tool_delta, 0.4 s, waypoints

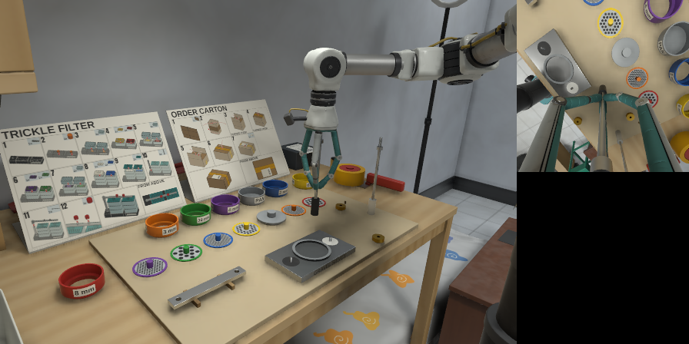R 155 344 886, 0 100 0, 32 0 95, 2, tips 0 -8 199, 6 4 199, -6 4 199. Base. Camera 1301, 1 33 94, 100 -2 0

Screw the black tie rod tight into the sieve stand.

R510364502501501468513t500516493i479487489m520488490 B500500500
